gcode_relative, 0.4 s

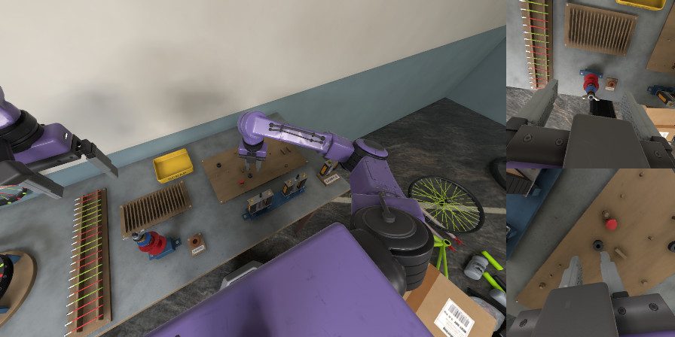R 465 -211 77, -1 0 -100, 60 80 -1, 30. L 443 201 312, 0 0 -100, 0 -100 0, 94. Base. Head -27 55. Camera 116 -33 619, 52 -26 -82, -45 -89 0

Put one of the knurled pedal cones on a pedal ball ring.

T1 G91 G1 X2.5 Y2.3 Z-20.7 A0.1 B0.0 C3.6 S30.0
